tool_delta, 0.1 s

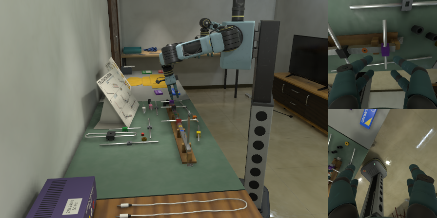R 279 269 1922, 0 100 0, 79 0 61, 112, tips 19 -66 131, 19 66 131, -19 66 131, -19 -66 131. L 60 472 1621, 24 97 1, -2 -1 100, 42, tips 18 30 131, 19 -28 131, -19 -27 131, -19 27 131. Base. Camera 579, 0 33 94, 100 1 0

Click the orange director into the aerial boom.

R499501500500500500500i500500500m500500500r500500500 L473457493510500538509t500503500i500494499m500494500r500506500 B500500500
